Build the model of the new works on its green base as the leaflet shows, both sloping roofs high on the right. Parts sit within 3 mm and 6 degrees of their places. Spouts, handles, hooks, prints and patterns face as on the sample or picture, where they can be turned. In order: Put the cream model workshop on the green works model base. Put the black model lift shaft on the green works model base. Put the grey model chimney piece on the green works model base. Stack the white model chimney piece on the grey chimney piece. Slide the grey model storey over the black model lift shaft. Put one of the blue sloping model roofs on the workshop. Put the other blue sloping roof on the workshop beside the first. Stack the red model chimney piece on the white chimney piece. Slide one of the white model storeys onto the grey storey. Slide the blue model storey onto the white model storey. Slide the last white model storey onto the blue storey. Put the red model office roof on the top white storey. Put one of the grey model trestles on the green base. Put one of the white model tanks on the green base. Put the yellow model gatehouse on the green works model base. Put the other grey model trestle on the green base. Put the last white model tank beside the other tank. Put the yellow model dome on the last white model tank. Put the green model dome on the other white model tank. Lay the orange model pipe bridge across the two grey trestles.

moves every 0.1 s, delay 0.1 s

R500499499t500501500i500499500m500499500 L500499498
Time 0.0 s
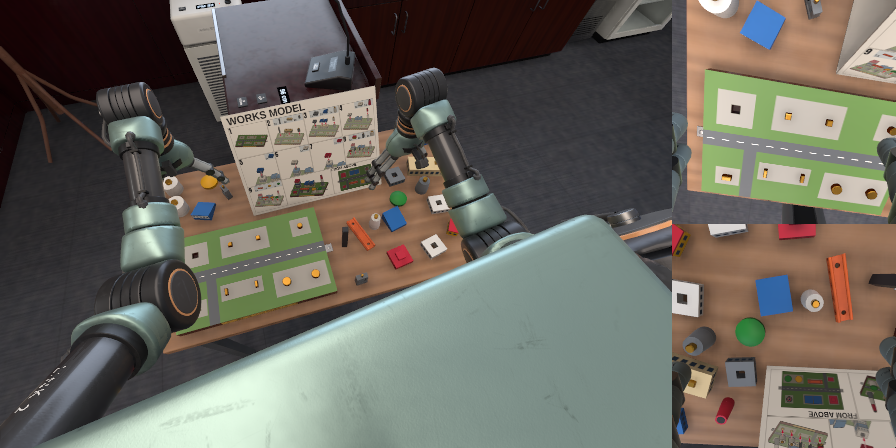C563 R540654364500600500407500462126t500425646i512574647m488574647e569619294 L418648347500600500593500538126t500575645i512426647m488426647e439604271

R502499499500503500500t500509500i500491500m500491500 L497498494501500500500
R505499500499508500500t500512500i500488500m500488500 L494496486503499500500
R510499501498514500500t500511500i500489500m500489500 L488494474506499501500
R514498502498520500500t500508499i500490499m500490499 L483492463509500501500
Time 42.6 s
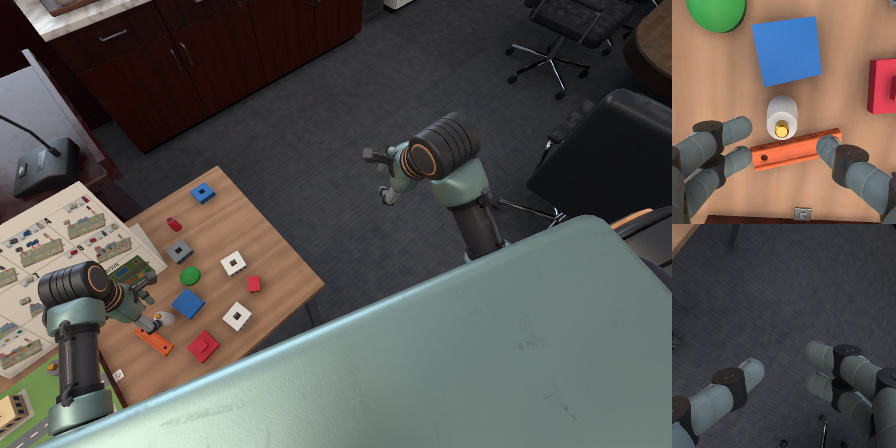C563 R528632343483589542517461590027t500477645i512522646m488522646e576626266 L392685285500600500567500426044t500531645i512470647m488470647e421626211

L500499499
hold
hold
L500508499500501500500
L500517499t500496500i500504500m500504500
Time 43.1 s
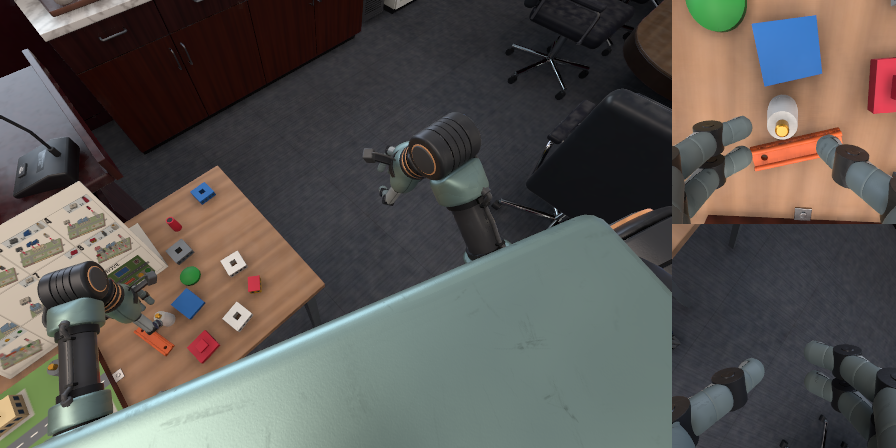C563 R528632343483589542517461590027t500477645i512522646m488522646e576626266 L392686285500600500567500426044t500531645i512470647m488470647e421626211

L500524500t500489500i500512500m500512500
L500527500t500489500i500512500m500512500
L501524499t500495500i500504500m500504500
L501516499500500501500t500493498i500505498m500505498
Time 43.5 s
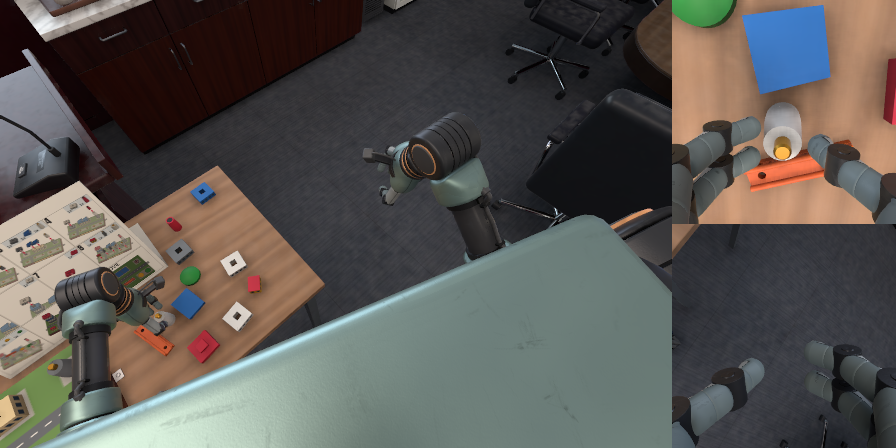C563 R528632343483589542517461590027t500477645i512522646m488522646e576626266 L391696285501600500567500425028t500523645i512478647m488478647e423627213

L500507499t500486495i500511496m500511496
Lt500478491i500517494m500518494
Lt500477490i500518493m500519493
Li500518494
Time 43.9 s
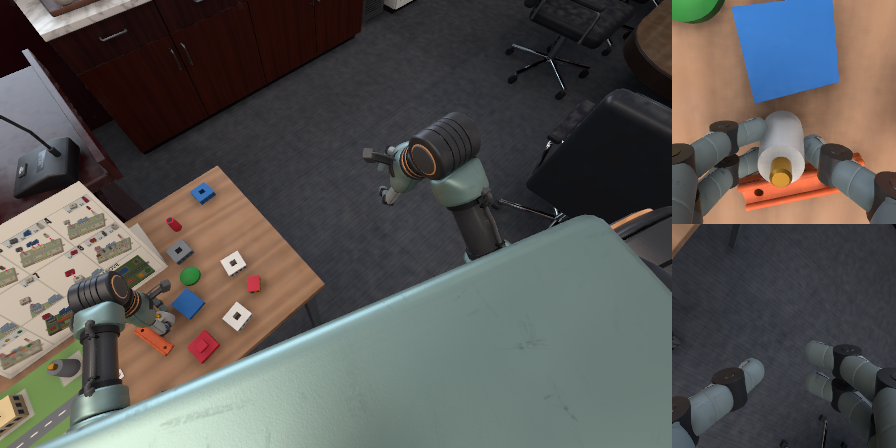C563 R528632343483589542517461590027t500477645i512522646m488522646e576626266 L391700285500600500567500425021t500520644i512481646m488481646e424627214

Lt500479491i500517494m500517494
hold
L500499499t500480492i500516495m500516495
L500494499
L498487498t500481492i500515495
L492480493m500515494
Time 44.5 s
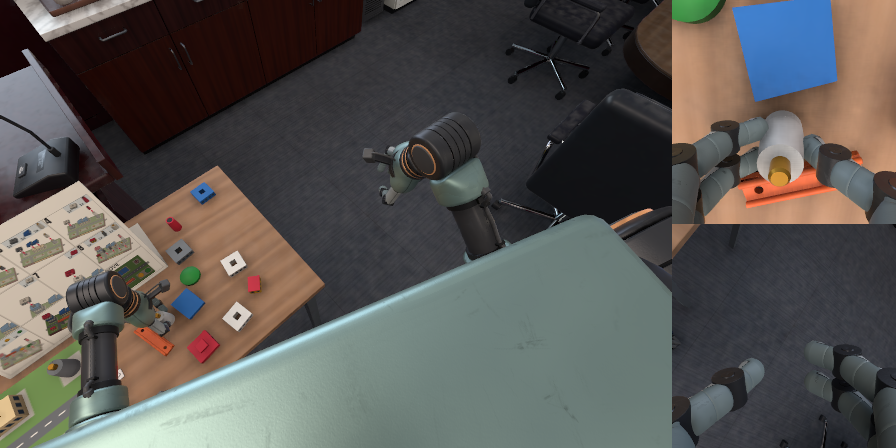C563 R528632343483589542517461590027t500477645i512522646m488522646e576626266 L392698284500600500567500425021t500519645i512481646m488481646e424627213

L485476488t500482493
L473471482t500483493i500514495m500514495
L462469478500499500500
L452471476
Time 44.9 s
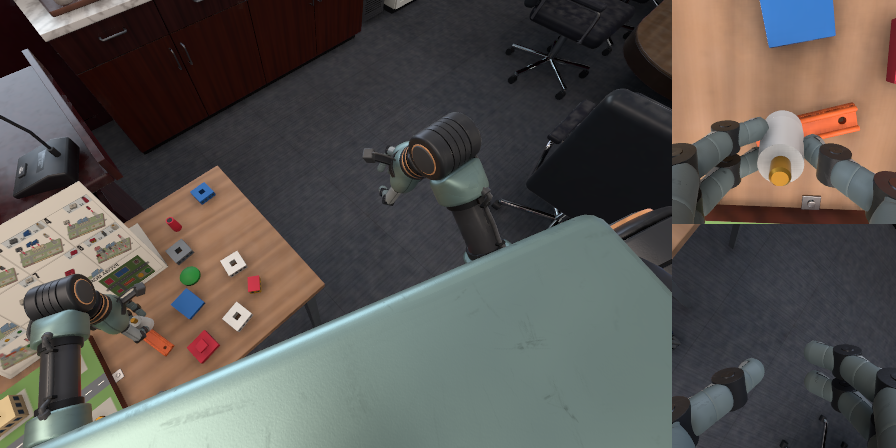C563 R527632343483589542517461590027t500477645i512522646m488522646e576626266 L382687279499600500567500425021t500520645i512481646m488481646e416624207

L448477474499499500500t500484493i500513495m500513495
L447482471
L449486469500500500500
L455490470
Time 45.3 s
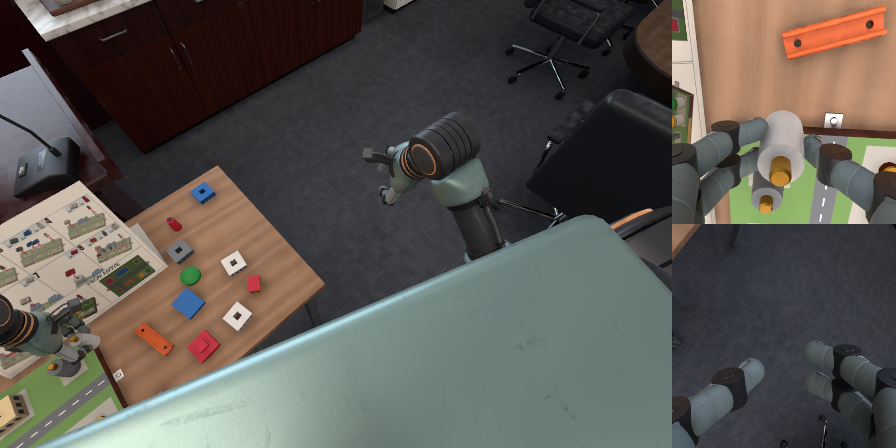C563 R528632343483589542517461590027t500477645i512522646m488522646e577626266 L360678267499600499568500426021t500520645i512481646m488481646e396611197

L462493473500501500500
L474497479
L486500487500501500500
L495500494
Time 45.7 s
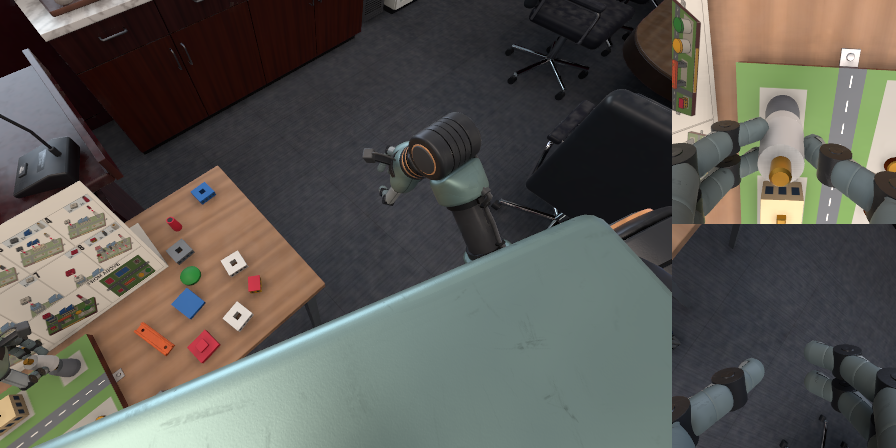C563 R528632343483589542517461590027t500477645i512522646m488522646e577626267 L345677257500600499567500426021t500520645i512481646m488481646e386599192

L500499498
hold
hold
hold
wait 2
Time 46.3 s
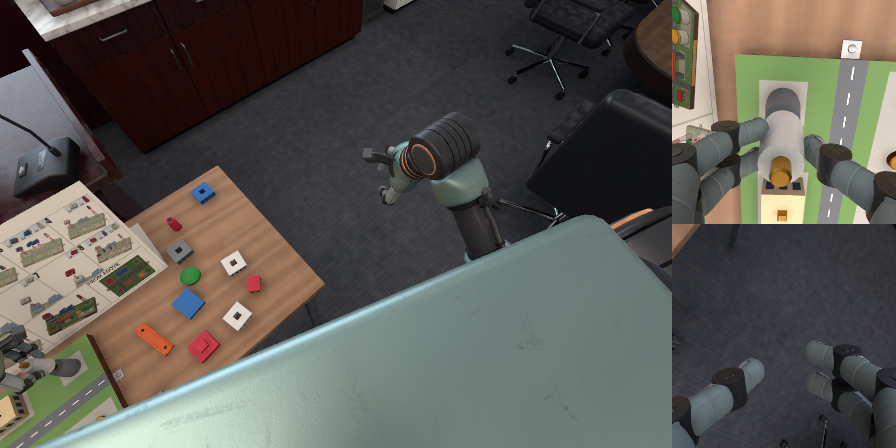C563 R528632343483589542517461590027t500477645i512522646m488522646e576626267 L344677256500600499566499425021t500520645i512481646m488481646e385598191

L502499500
hold
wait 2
L501501500502500500500
L502504500502500501500
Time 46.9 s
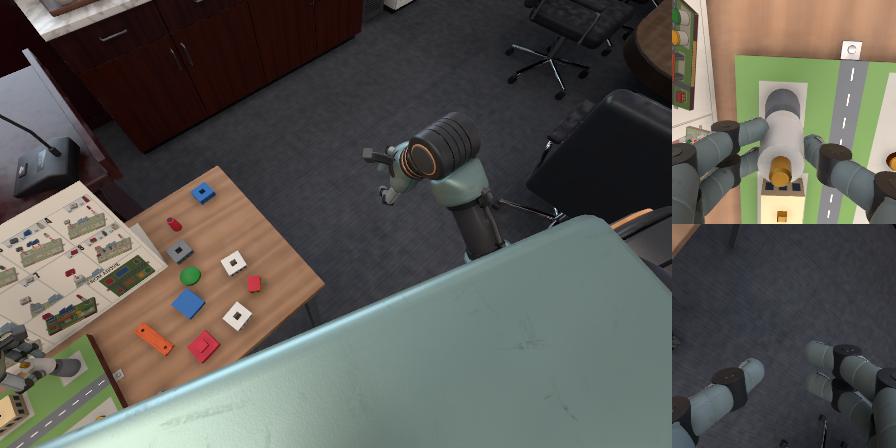C563 R528632343483589542517461590027t500477645i512522646m488522646e576626266 L344677256500600499566499425021t500520645i512481646m488481646e385599191

L502505499501500501500
L501505499
L501506499
L501507500
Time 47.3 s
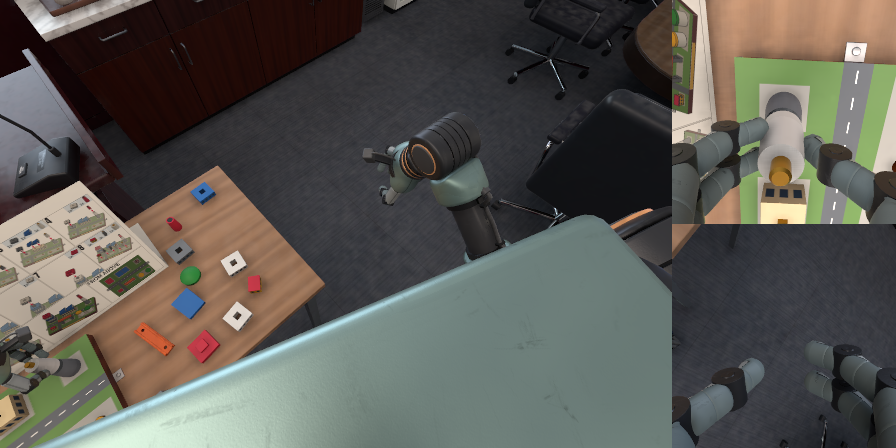C563 R528632343483589542517461590027t500477645i512522646m488522646e576626267 L344679256499600501566501425021t500520645i512481646m488481646e386600191

L501504500
hold
Lt500482493i500514495m500514495
hold
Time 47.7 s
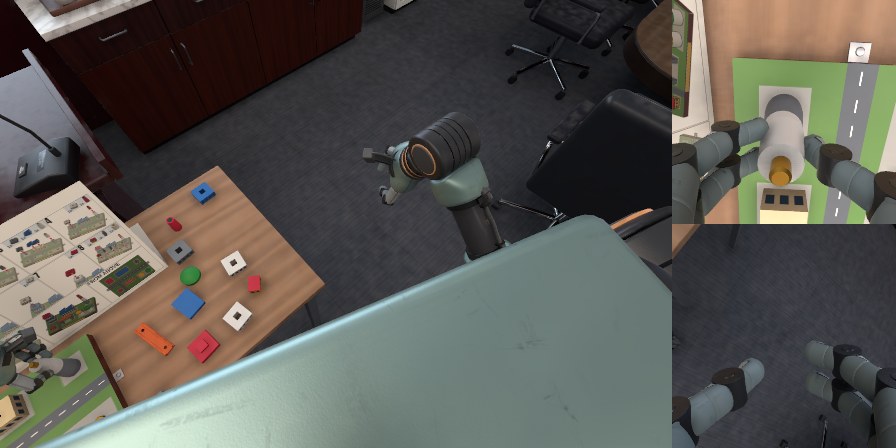C563 R528632343483589542517461590027t500477645i512522646m488522646e576626267 L344682256499600501566501425021t500520644i512482646m488481646e387601192

Lt500486495i500511496m500511496
Lt500495499i500504499m500504499
L501498499t500501500i500499500m500499500
Lt500502500i500498500m500498500
Lt500503500i500497500m500497500
Lt500504500i500496500m500496500
Lt500508500i500491500m500491500
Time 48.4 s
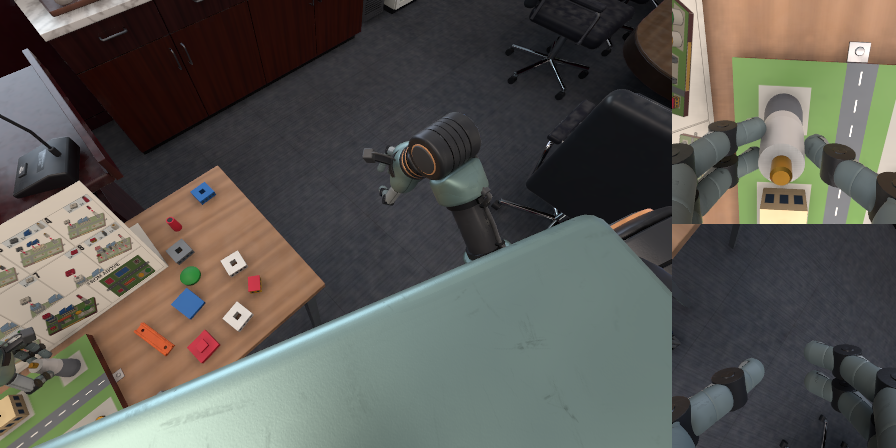C563 R528632343483589542517461590027t500477645i512522646m488522646e576626267 L344681256499600501566501425026t500523645i512479646m488479646e387601192

Lt500506500i500493500m500493500
hold
L501497499
L501490499
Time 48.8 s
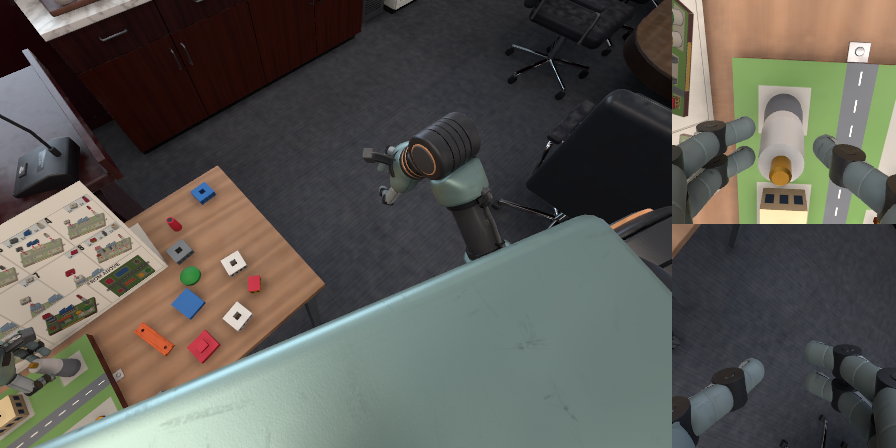C563 R528632343483589542517461590027t500477645i512522646m488522646e576626267 L344681256499600501566501425040t500529645i512472646m488472646e387601192

L501481499t500501500
L501475500
L501474500
L503482503500503500500
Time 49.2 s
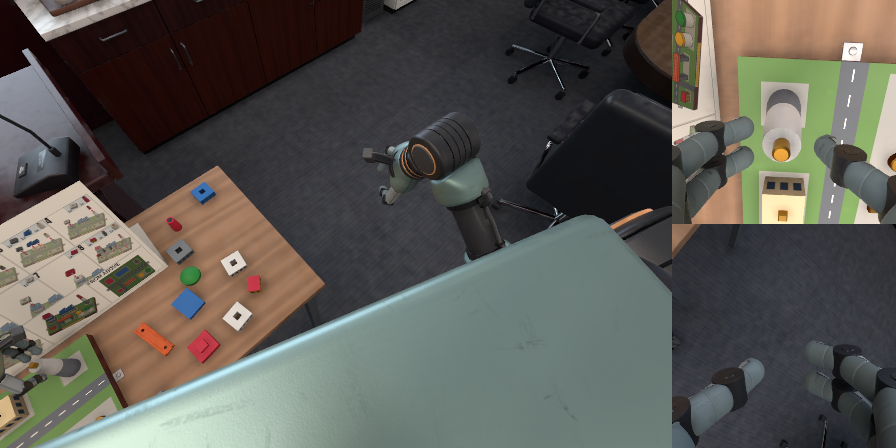C563 R528632343483589542517461590027t500477645i512522646m488522646e576626267 L344675256499600501566502425042t500530645i512471646m488471646e384596189

L507492508500507501500t500505500i500495500m500495500
L514502520500513501500t500513500i500487500m500487500
L521509531500517502500
L527513541500521502500
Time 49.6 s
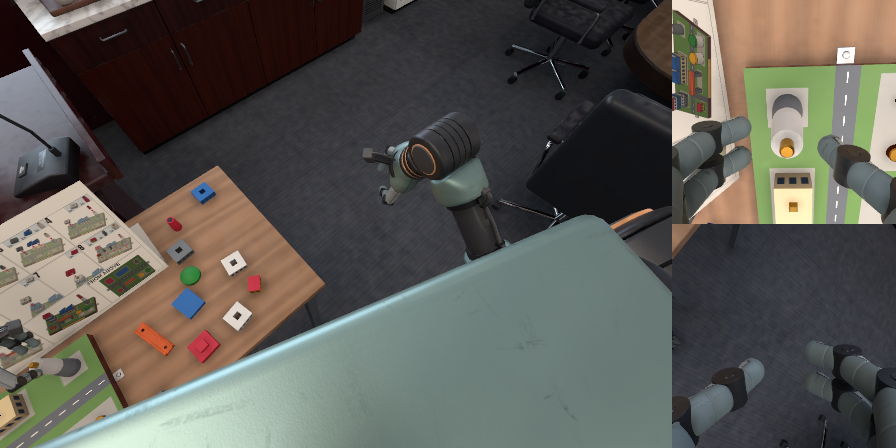C563 R528632343483589542517461590027t500477645i512522646m488522646e576626267 L347671261498600501558502418050t500534645i512467646m488467646e384597191

L531514546500524503500
L533513548500526503500
L533512549500528503500
L532511549500529503500
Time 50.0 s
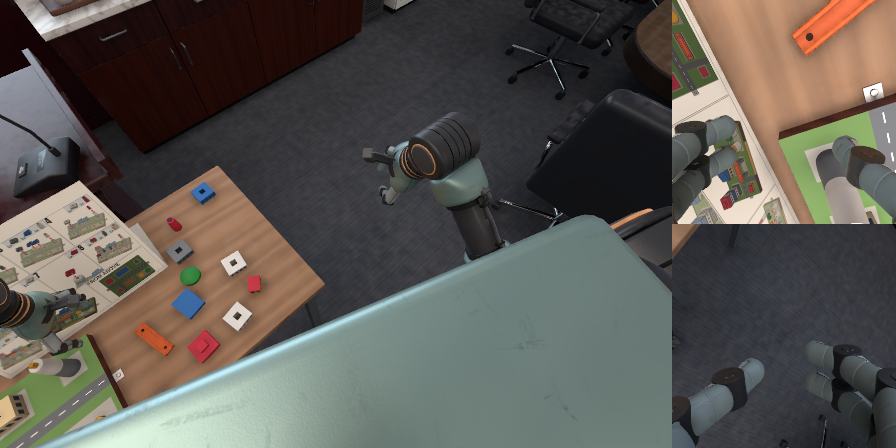C563 R528632343483589542517461590027t500477645i512522646m488522646e576626266 L359677280496600503526504403067t500543645i512459646m488459646e398615208

L532511548500529503500
L533511549500529503500
L532511549501528504500
L532513548501527504500
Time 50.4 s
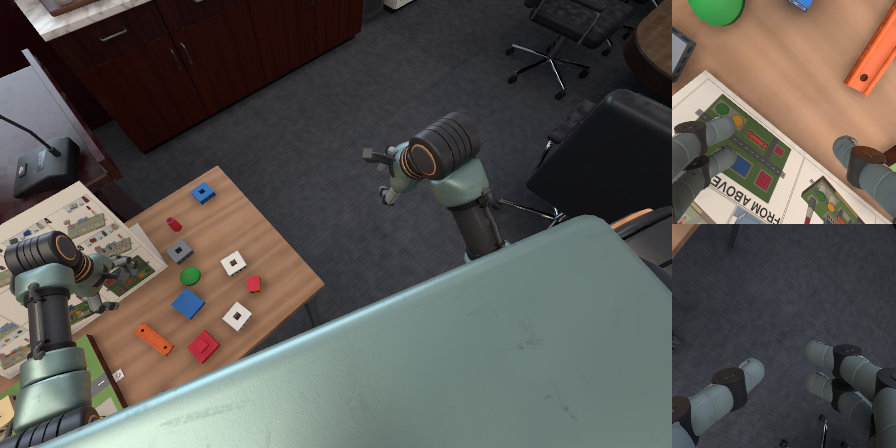C563 R528632343483589542517461590027t500477645i512522646m488522646e576626266 L373683302493600505481503402067t500543645i512459646m488459646e413622228

L530516545501526504500
L529518542501524504500
L524518535501520504500
L516515524501514504500
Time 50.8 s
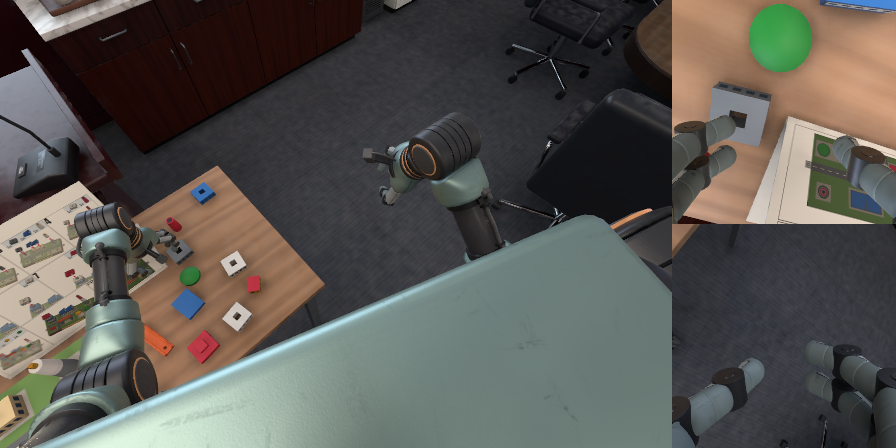C563 R528632343483589542517461590027t500477645i512522646m488522646e576626266 L386690323490599509445502417067t500543645i512459646m488459646e425620245

L508511512501509503500
L504506504501505501500
hold
L500499499
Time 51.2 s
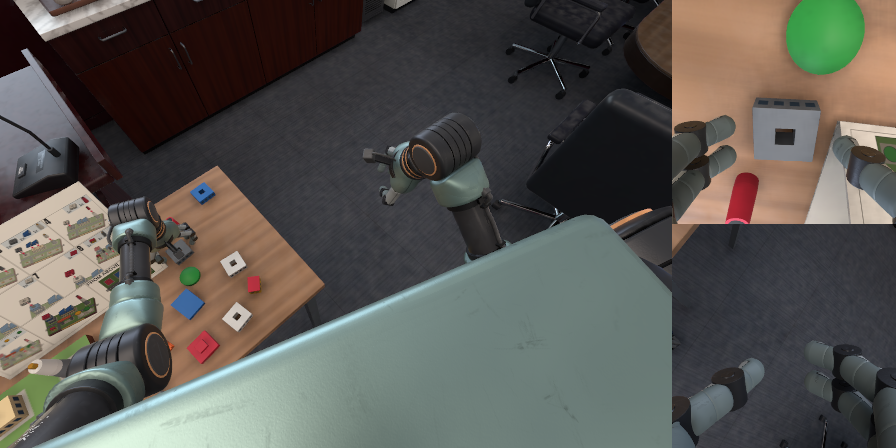C563 R528632343483589542517461590027t500477645i512522646m488522646e576626266 L391695330488599511432500427067t500543645i512459646m488459646e428618252

hold
L500500499t500495500i500504500m500504500
L499508499t500488500i500511500m500511500
L498516499501499501500t500493500i500505500m500505500
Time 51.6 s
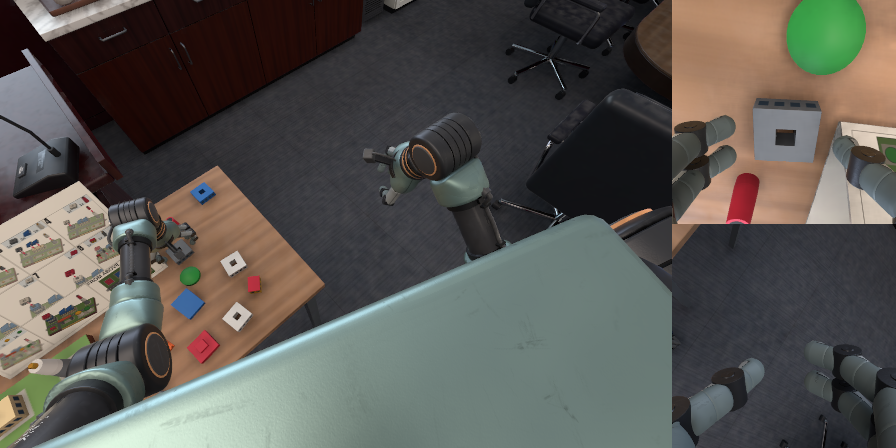C563 R528632343483589542517461590027t500477645i512522646m488522646e576626266 L391696330488599512432500427066t500542645i512459646m488459646e428618252

L499518499t500498500
L500515499500500500500t500498500i500501500m500501500
L500508499t500488498i500509499m500509499
L500502499t500478495i500517497m500517497
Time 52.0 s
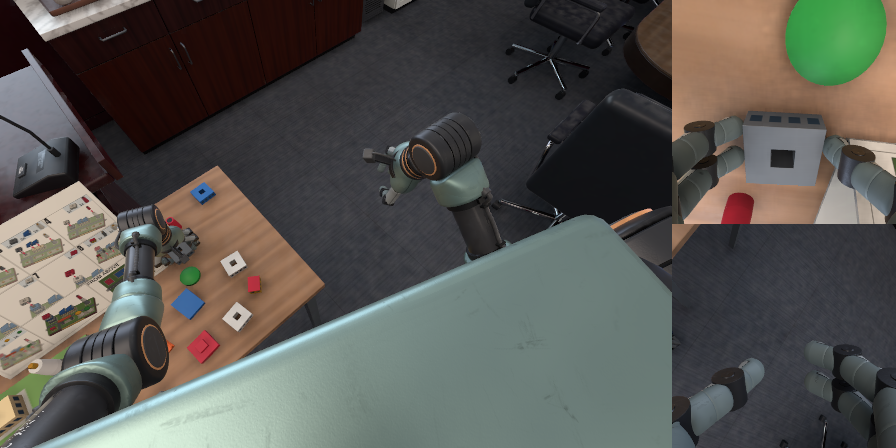C563 R528632343483589542517461590027t500477645i512522646m488522646e576626266 L391703330487598512433500426054t500536645i512465646m488465646e427615255

Lt500474492i500521495m500521495
Lt500478494i500519496m500518496
Lt500480494i500518496
Lt500482495i500516497m500516497
L500499498t500484496i500514497m500514497
L500494498t500485497i500513498m500513498
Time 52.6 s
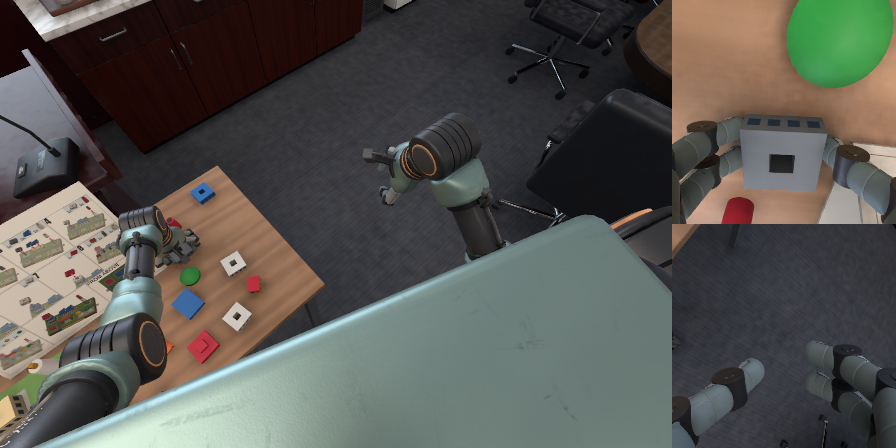C563 R528632343483589542517461590027t500477645i512522646m488522646e576626266 L391704331487598512433501426048t500532645i512467646m488467646e426615255

L501486498500499500500t500486497
L503476495499495500500
L504468490497490499500i500512498m500512498
L502464478496484498500t500486497
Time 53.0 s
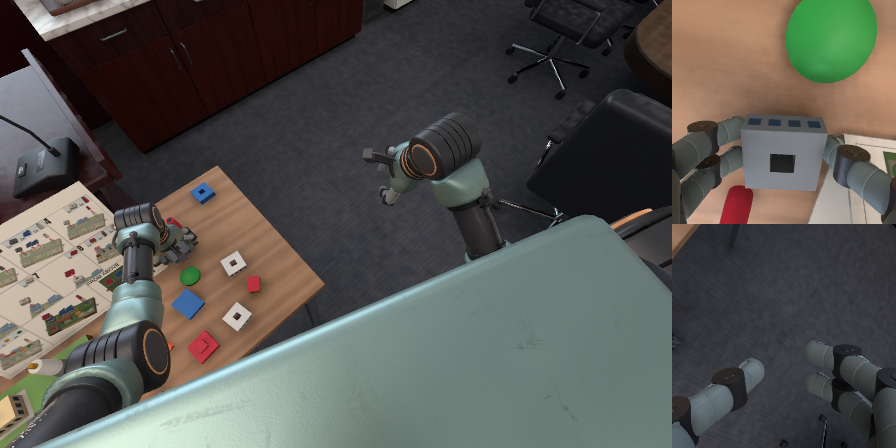C563 R528632343483589542517461590027t500477645i512522646m488522646e576626266 L391698329487599511435500424049t500533645i512467646m488467647e428617252

L497465467497479498500i500511498m500511498
L489467458498476499500t500487497
L481470453499476499500
L478473452500477499500
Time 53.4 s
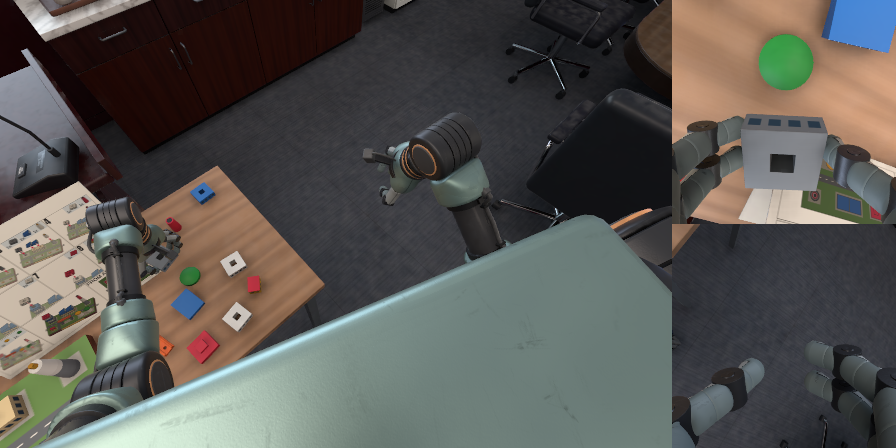C563 R528632343483589542517461590027t500477645i512522646m488522646e576626266 L390683316487599503460498408049t500533645i512467646m488467647e428623241

L477475452500479500500
L479474452500481501500
L482474453501483502500
L486475455501485503500
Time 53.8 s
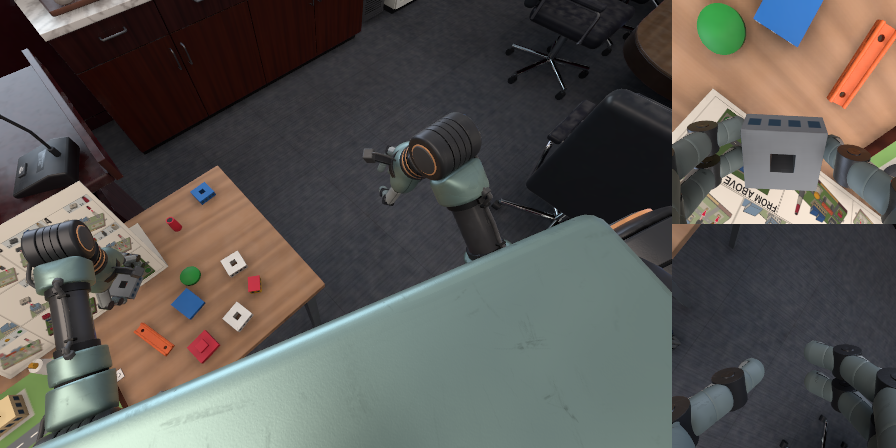C563 R528632343483589542517461590027t500477645i512522646m488522646e576626266 L380672296487599500491499400049t500533645i512467646m488467647e418624223

L491478462501489502500
L495482472500493502500
L497488483500496501500
L499494492
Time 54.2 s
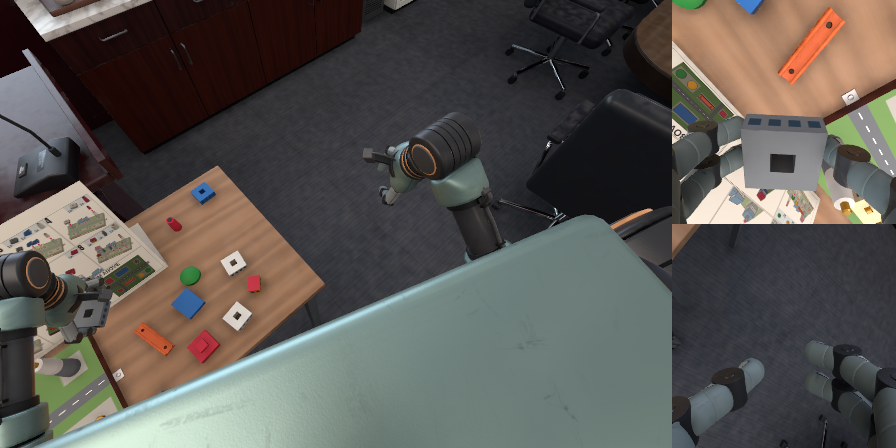C563 R528632343483589542517461590027t500477645i512522646m488522646e576626267 L376662280483599499509500400049t500533645i512467646m488467647e407620205

L500498498500499500500
hold
hold
hold
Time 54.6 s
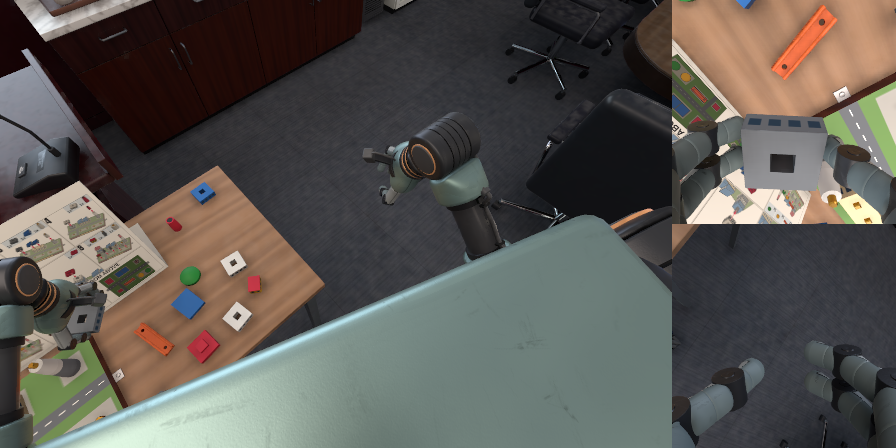C563 R528632343483589542517461590027t500477645i512522646m488522646e576626266 L375661277483599499511500401049t500533645i512467646m488467647e404618202

hold
L500499499
hold
L500499499
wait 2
B500501501
B502508506
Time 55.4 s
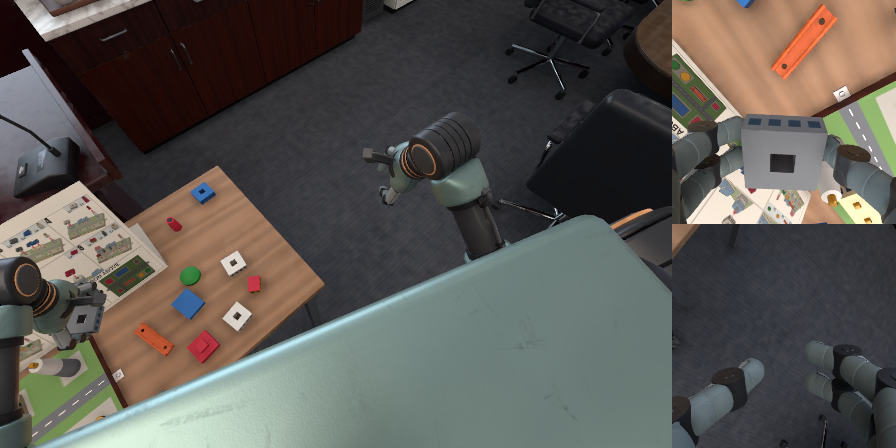C563 R528632343483589542517461590027t500477645i512522646m488522646e576626266 L375661277483599499511500401049t500533645i512467646m488467647e404618202

B504522516
L497501498500500500500 B507537526
B509549535
B509555540
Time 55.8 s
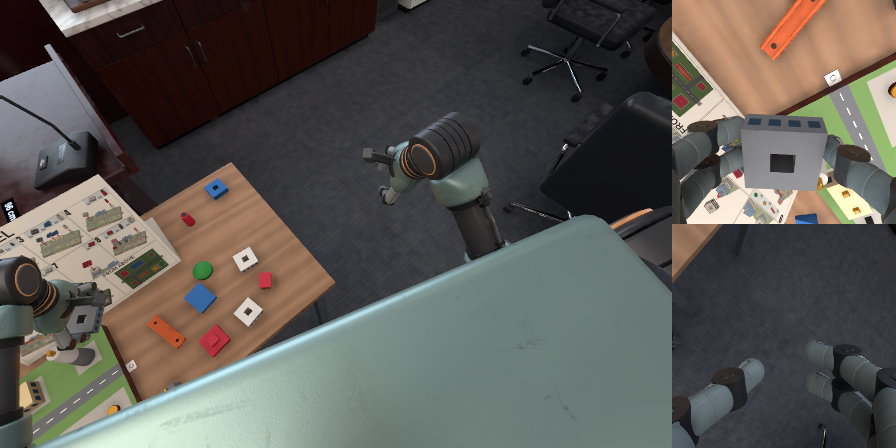C563 R526633343482589542518461590027t500477645i512522646m488522646e572626266 L373660277482598498511500401049t500533645i512467646m488467647e400618201

B509554539
B508549536
B507540530
B504527521
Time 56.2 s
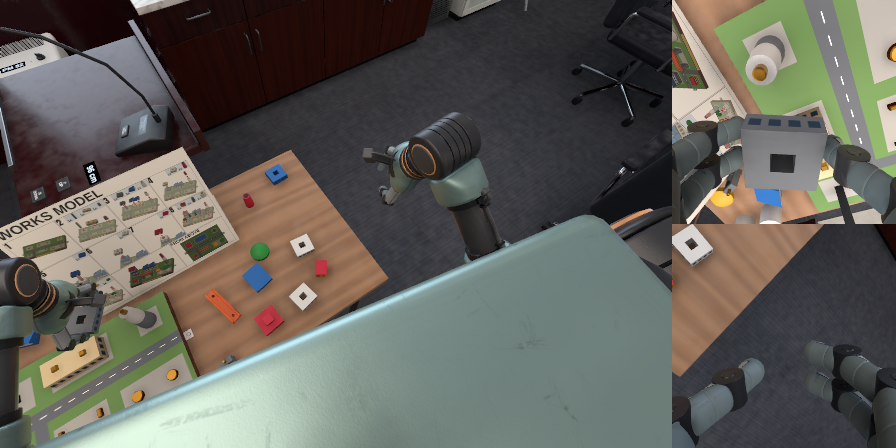C563 R529632343484589542517460590027t500477645i512522646m488522646e579626266 L376662277483599498511500401049t500533645i512467646m488467647e407618202

B502511509
B506506506
B515513511
B525525519
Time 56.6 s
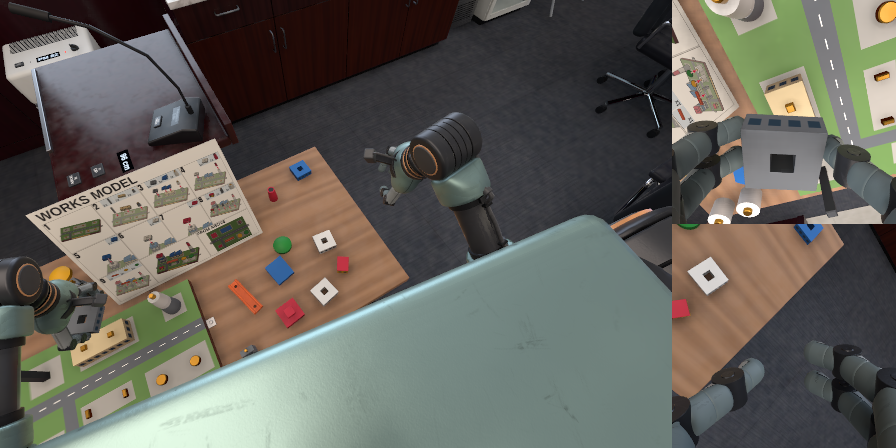C563 R528632344483589542517460590027t500477645i512522646m488522646e578626268 L375661278483598499511501401049t500533645i512467646m488467647e405618203

B534535526
B538539529
B537539529
B532534525
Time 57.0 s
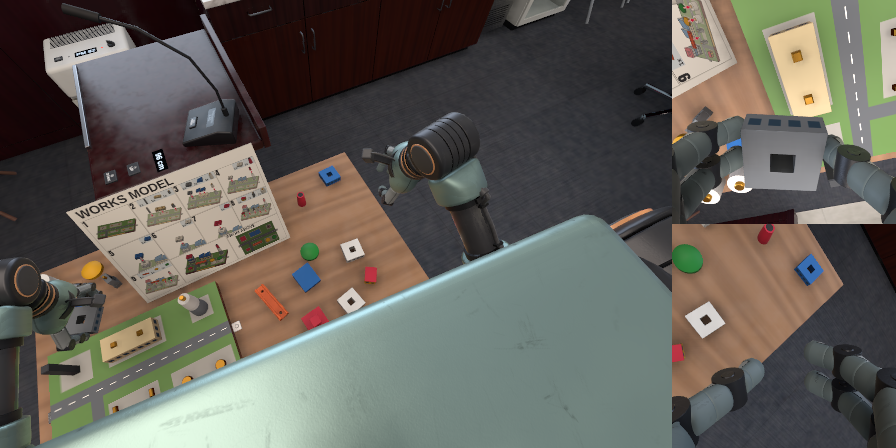C563 R526633343482589542517461590027t500477645i512522646m488522646e569627268 L373661277482598499511500401049t500533645i512467646m488467647e399618202

B524525519
B513513511
hold
hold
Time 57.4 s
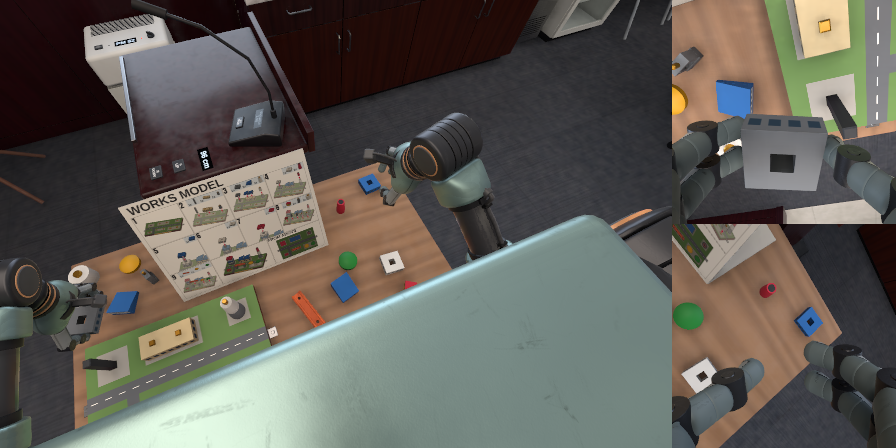C563 R529632342483589542517461590027t500477645i512522646m488522646e580626265 L376662276483599498511500401049t500533645i512467646m488467647e407618201

hold
L499500501
hold
hold
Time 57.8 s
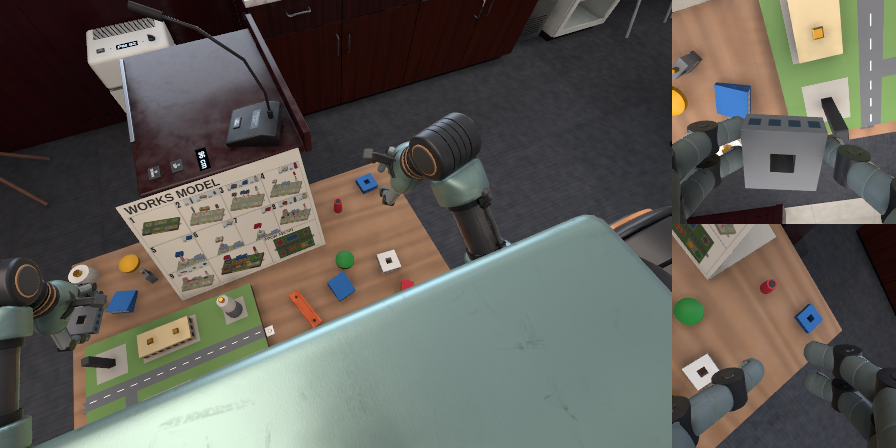C563 R527632343483589542518461590027t500477645i512522646m488522646e575626267 L374661277482598498511500401049t500533645i512467646m488467647e403618203

hold
hold
hold
hold
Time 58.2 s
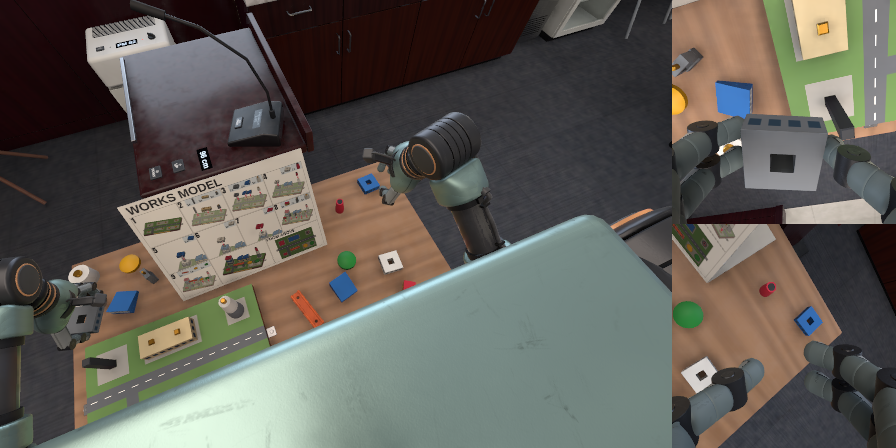C563 R528632343483589542517461590027t500477645i512522646m488522646e577626266 L375661277483599498511500401049t500533645i512467646m488467647e405618202

L499502495500498500500
L497506489500495500500
L495510480500492500500
L494514473500490500500
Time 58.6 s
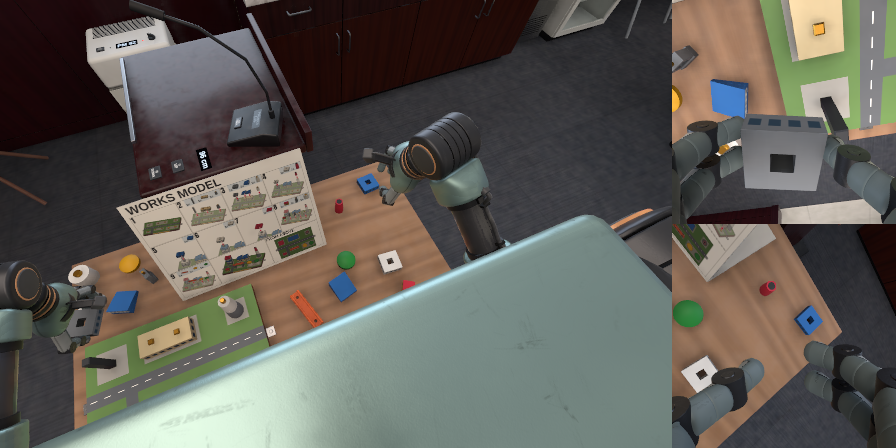C563 R528632343483589542517461590027t500477645i512522646m488522646e576626266 L374662276483598498513500401049t500533645i512467646m488467647e403617200

L493516469500487500500
L493516469500486500500
L495514477500489500500
L498511487500493500500
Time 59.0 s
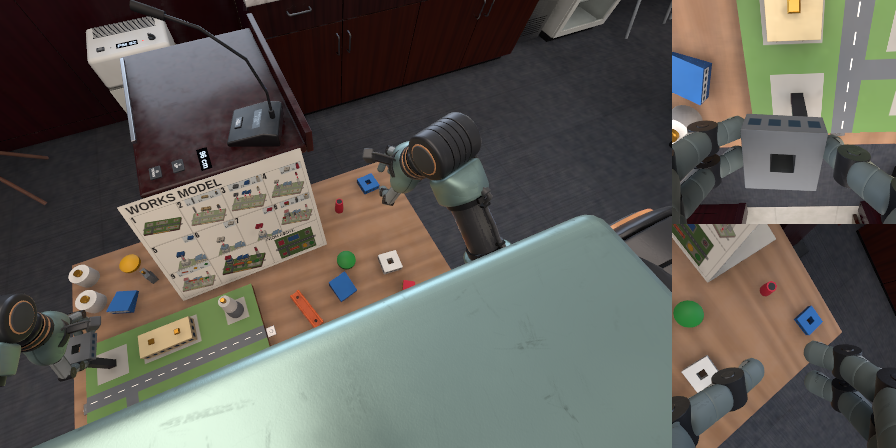C563 R528632343483589542517461590027t500477645i512522646m488522646e576626267 L371670263484598494532500405049t500533645i512467646m488467647e398610189

L500506495
hold
hold
hold
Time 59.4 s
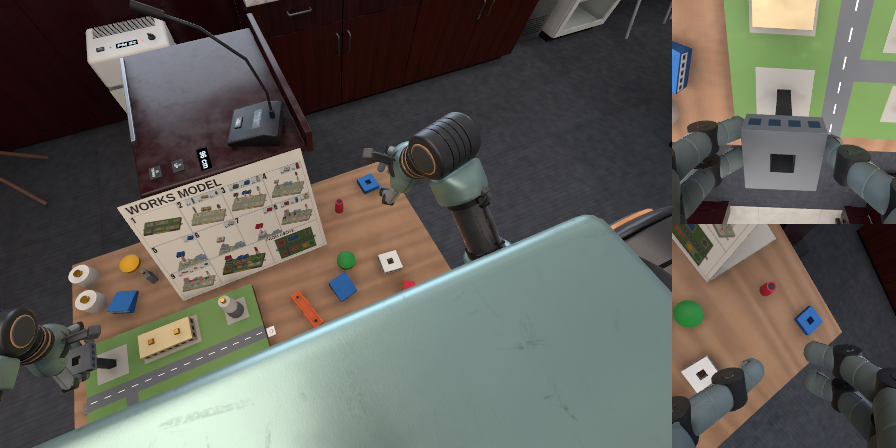C563 R528632343483589542517461590027t500477645i512522646m488522646e576626266 L370673259484598493538500408049t500533645i512467646m488467647e398609186

L500502499
L500507499
L500510499
L501513499
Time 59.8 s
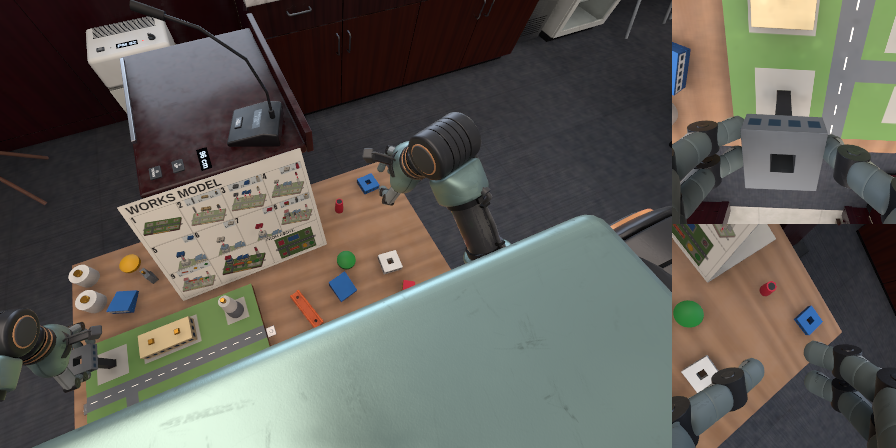C563 R528632343483589542517461590027t500477645i512522646m488522646e576626267 L370675259484598493538500408049t500533645i512467646m488467647e399610187

L501517499
L501522499
L501523500
L501523500
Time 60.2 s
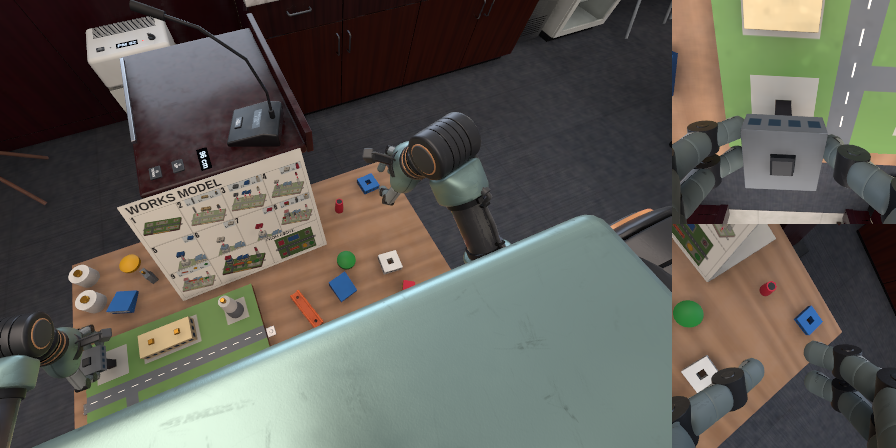C563 R528632343483589542517461590027t500477645i512522646m488522646e576626267 L370683259484598493538500408049t500533645i512467646m488467647e404614188

L501524500
L500523499
L501519499
L501514499
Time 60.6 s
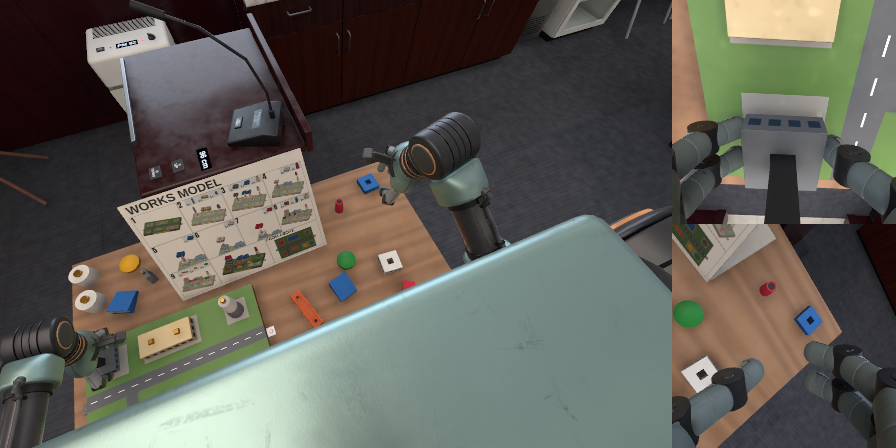C563 R528632343483589542517461590027t500477645i512522646m488522646e576626267 L370692259484599493538500408049t500533645i512467646m488467647e409618192

L501506499
L501501500
hold
hold
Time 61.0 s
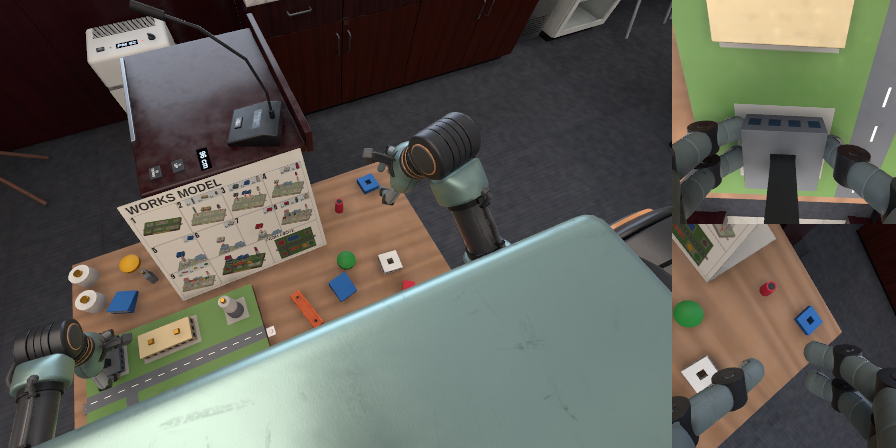C563 R528632343483589542517461590027t500477645i512522646m488522646e576626267 L370698259484598493538500408049t500533645i512467646m488467647e411619193

L501498499t500490498i500508499m500508499
L500497499t500497500i500503500m500503500
Lt500501500i500499500m500499500
Lt500502500i500498500m500498500
